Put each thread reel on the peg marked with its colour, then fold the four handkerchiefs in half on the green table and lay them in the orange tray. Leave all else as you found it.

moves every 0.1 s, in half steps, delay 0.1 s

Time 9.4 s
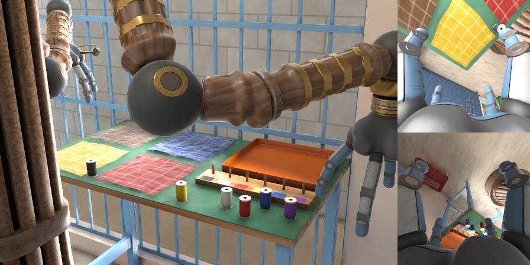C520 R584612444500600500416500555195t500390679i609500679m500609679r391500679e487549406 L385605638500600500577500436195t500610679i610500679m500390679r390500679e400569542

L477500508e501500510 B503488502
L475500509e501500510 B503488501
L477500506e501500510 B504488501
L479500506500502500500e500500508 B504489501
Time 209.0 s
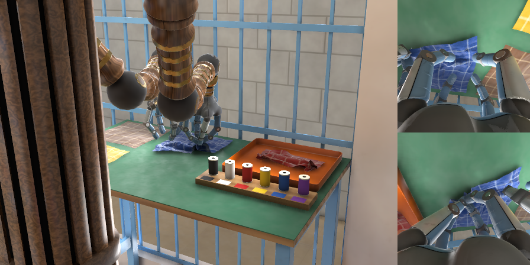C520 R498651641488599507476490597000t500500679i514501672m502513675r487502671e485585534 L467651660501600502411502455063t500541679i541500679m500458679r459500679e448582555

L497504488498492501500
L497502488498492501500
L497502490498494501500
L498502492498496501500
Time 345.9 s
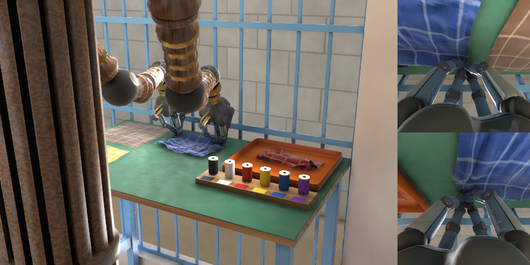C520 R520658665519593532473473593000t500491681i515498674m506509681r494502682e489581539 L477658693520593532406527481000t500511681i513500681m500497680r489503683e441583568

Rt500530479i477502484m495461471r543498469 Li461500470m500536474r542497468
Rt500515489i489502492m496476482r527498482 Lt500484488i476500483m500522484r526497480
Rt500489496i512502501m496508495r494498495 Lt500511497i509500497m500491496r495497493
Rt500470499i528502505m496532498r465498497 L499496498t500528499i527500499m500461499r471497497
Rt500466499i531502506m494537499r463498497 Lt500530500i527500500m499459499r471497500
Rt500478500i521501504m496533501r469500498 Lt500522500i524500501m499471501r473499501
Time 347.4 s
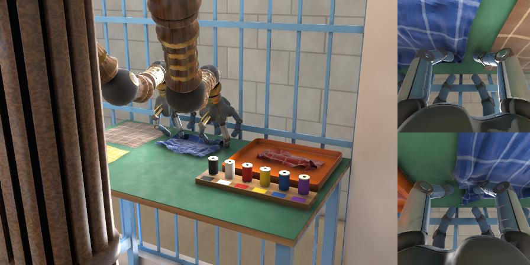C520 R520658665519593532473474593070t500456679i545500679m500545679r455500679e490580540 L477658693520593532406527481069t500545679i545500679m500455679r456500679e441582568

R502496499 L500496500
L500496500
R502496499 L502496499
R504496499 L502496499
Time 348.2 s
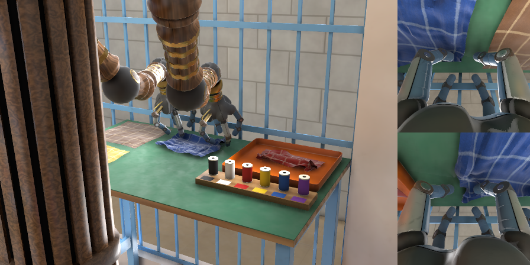C520 R522654665517594528473477594070t500456679i545500679m500545679r455500679e490578542 L476654694518594529405524480070t500545679i545500679m500455679r456500679e443580571

R505476486488502508500 L491476496488500508500
R504484482488500508500 L492484492488500508500
R502494479486500508500 L489492489486500510500
R500498477484500511500 L484498488484500511500
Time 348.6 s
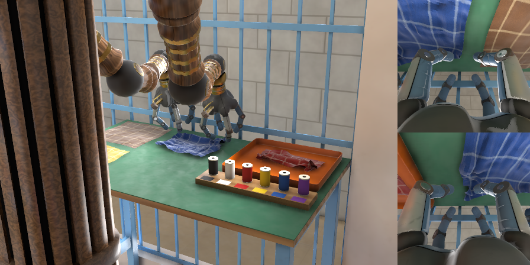C520 R522651661512598519475484596070t500456679i545500679m500545679r455500679e492575545 L474651693512597519404516478070t500545679i545500679m500455679r456500679e445576576

R498502476484500511500 L486502487484500509500
R497504474484500509500 L486504487484500511500
R497502474484500509500 L486502487484500511500
R498500476486500510500 L486500487486500508500
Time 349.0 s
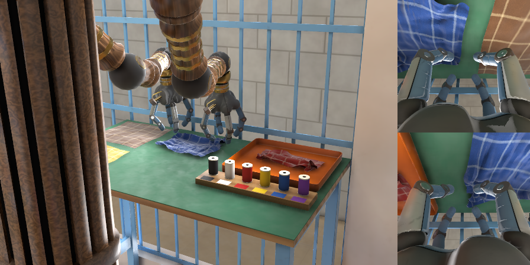C520 R521652656504600507476494597070t500456679i545500679m500545679r455500679e494571549 L470652690504600507403506476070t500545679i545500679m500455679r456500679e446572583

R499500480488500508500 L489500489489500507500
R500500484491500505500 L491498490491500506500
hold
hold
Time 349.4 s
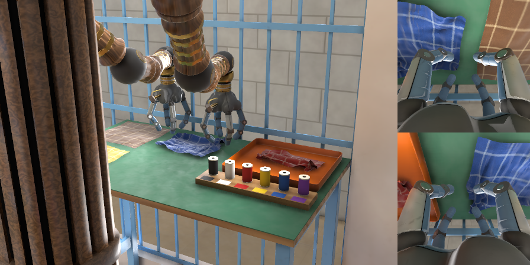C520 R521653653501600500476500597070t500456679i545500679m500545679r455500679e496569551 L468653688500600500403500476070t500545679i545500679m500455679r456500679e446570586

hold
hold
hold
R499508496 L501510498
R497520497 L503520495e501490512
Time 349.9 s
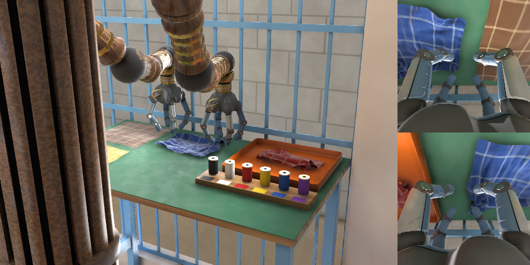C520 R521654653501600500476500597070t500456679i545500679m500545679r455500679e496569551 L469654688500600500403500476070t500545679i545500679m500455679r456500679e446570586

R497524497 L503524495
R497522497 L505522495
R496516495 L501516496
R499510496 L501510496
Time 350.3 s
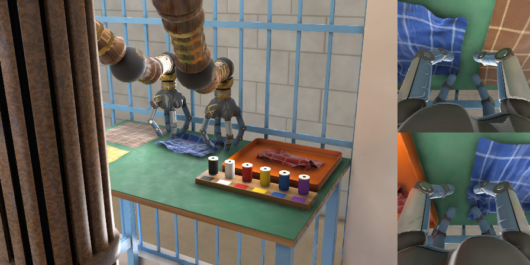C520 R520659653500600500476500597070t500456679i545500679m500545679r455500679e496568552 L469659688500600500403500476070t500545679i545500679m500455679r456500679e445570587

R499510496 L499508496
R501510496 L499508498
L499504498
Rt500503500i498500500m500498500r503500500 Lt500498500i497500500m500502500r503500500
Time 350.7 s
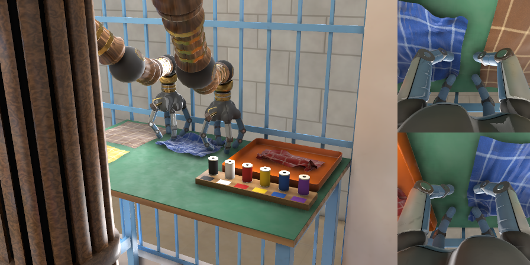C520 R520661653500600500476500597069t500456679i545500679m501544679r455500679e496567552 L469661688500600500403501476069t500545679i545500679m500456678r456500679e445570587

R499500496t500505500i496500500m499496500r505500500 L501500496t500495500i495500500m500504500r505500500
R497500497i496500500 L503500495
Rt500505500i496500500m500496500r505500500 L503500495t500495500i495500500m500504500r505500500
R496500495t500505500i496500500m500496500r505500500 L502500493t500496500i495500500m500504500r505500500
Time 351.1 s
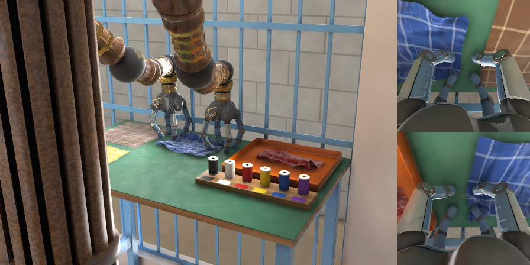C520 R520661653500600501476499597062t500461679i541500679m500542679r460500679e496567553 L470661688501600500403501476061t500539679i540500679m500459678r461500679e445570587

R496500495t500505500i496500500m500495500r505500500 Lt500496500i495500500m500504501r505500500
R495502497t500505500i495500500r505500500 L500500494t500496500i495500500m500504501r505500500
Rt500505500i495500500m501495500r505500500 L502500493t500496500i495500500m501504500r505500500
R496500495498500501500t500505500i495500500m501495500r505500500 Lt500496500i495500500m501505500r505500500
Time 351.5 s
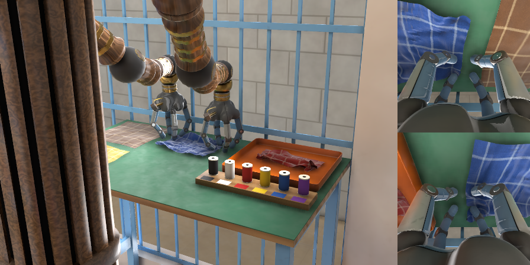C520 R519661654500600501476499597050t500469679i535500679m498538679r467500679e496567553 L470661687501600501403501476051t500533679i533500679m499463679r467500679e445570587

R496500495t500505500i495500500r505500500 L503502495t500496500i495500500m501505500r505500500
R495502495t500505500i495500500m502495500r505500500 L503500495t500496500i495500500m501505500r505500500
Rt500505500i495500500m502495500r505500500 L500500494t500496500i495500500m501505500r505500500
R495500495t500505500i495500500m502495500r505500500 L500500494t500496500i495500500m501505500r506500500
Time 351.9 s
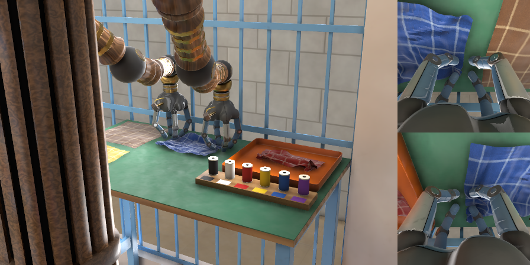C520 R519661654500600501476499597041t500474679i530500679m498535679r472500679e496566554 L471661687501600501403501476042t500529679i528500679m499467679r472500679e445570586

Rt500505500i495500500m502500500r505500500 L502500493t500496500i494500500m501505500r506500500
R495502495t500505500i495500500m502501500r505500500 L502500493t500496500i494500500m501505500r506500500
Rt500505500i495500500r506500500 Lt500496500i494500499m501505500r506500499
R495500497t500505500i495500500r506500500 L500500494t500496500i494500499m501505500r506500499
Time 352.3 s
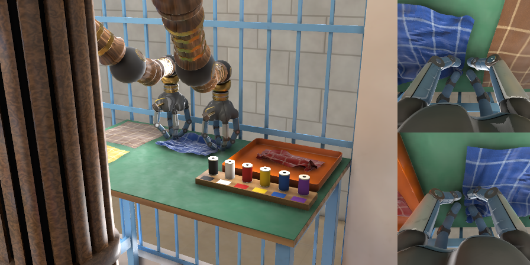C520 R518661654500600501476500597033t500480679i525500679m498533678r477500679e496566554 L472661686501600501403501476031t500524679i521500679m499473679r479500679e446570586

R495500497t500505500i494500500r506500500 L503500495t500496500i495500500m501505500r506500500
R495500497t500505500i494500500r506500500 L503500495t500495500i496500500m501505500
Rt500505499i493501499r506500499 L503500495t500495500i495500500m501505500r505500500
R498502499t500505500i493501499r507500499 Lt500495500i495500500m501505500r506500500
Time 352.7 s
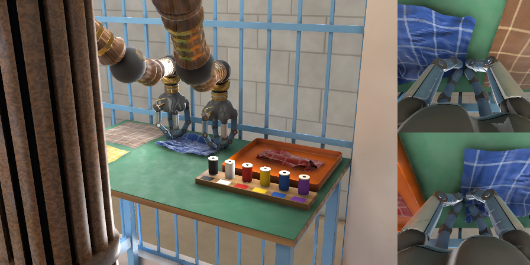C520 R517661654500600500476500597027t500487679i520499680m499534679r484500679e496565554 L472661686500600500403501476019t500518679i516500679m499479679r485500679e446570586

R498502499t500505500i493501499r506500499 L503498495t500495500i495500500m501505500r506500500
R498500499t500505500i494501500r506500500 Lt500495500i494500499m501505500r506500499
Rt500506499i494501499r506500499 Lt500495500i494500500m501505500r507500501
Rt500507499i492501499r508500500 Lt500494500i494500500m501506500r508500501
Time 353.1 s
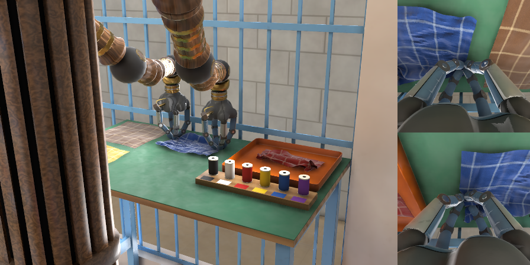C520 R517661655500600500476500597025t500489681i516499681m500534679r488500681e496564555 L473661686500600500403500476011t500513680i512500680m499483680r490500681e446570586

Rt500509499i497501498r509500500 Lt500493499i492500501m501507499r509500499
Rr510500499 Lt500492498i490500499m501508498
Rt500515492i481499490m500486495r519500490 Lt500489498i492500498m501509498r505500498
Rt500525483i469499481m500473487r532500477 Lt500489498i495500497m501505497
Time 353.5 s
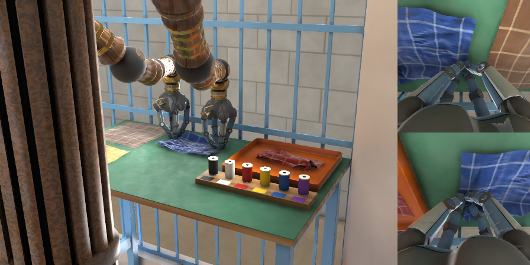C520 R517660655501600500476500597022t500490683i513501679m500532678r491501683e496564555 L473660686500600501403500476008t500512683i509500683m499485682r491499683e446570586

Rt500532476i461499472m500466480r543499466 L501506498t500484491i479500489m501520489r523501488
Rt500530479i467497475m500477486r543497468 Lt500474482i463500477m501533478r537500477
Rr542496469 Lt500467476i453500467m501542469r547501466
Lt500468477
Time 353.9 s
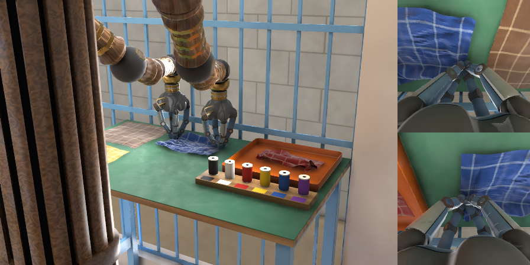C520 R517660655501600500476500597004t500494680i506505676m500517672r493504682e496564555 L473660686500600500403500476003t500510682i508500683m499487680r492499683e446570586

Lt500468478i454500467
Rr543496469
hold
R497506497t500530480
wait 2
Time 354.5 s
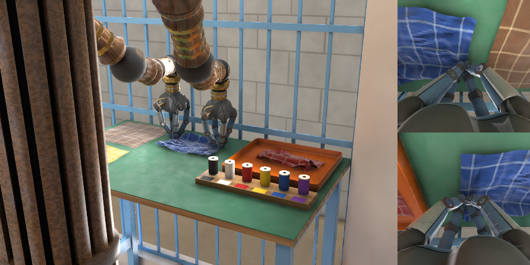C520 R517660655501600500476500597004t500494681i506505676m500517672r493504682e496564555 L473660686500600500403500476003t500510682i508500683m499488680r493500683e446570586

Rt500530480
hold
hold
hold
Rr543496469
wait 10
R497500497 L499500498
R497496497 L499496498
R499494496t500530480
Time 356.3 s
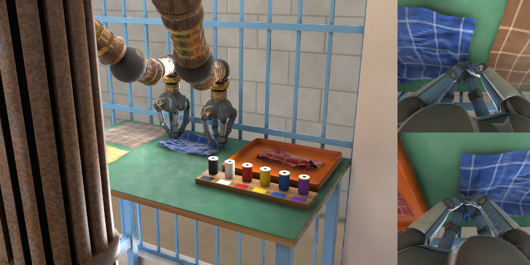C520 R517660655501600500476500597004t500494681i506505676m500518673r493505682e495565555 L473660686500600500403500476003t500510682i508500683m499488680r493500683e446570586

hold
hold
R499498496r544495468
hold
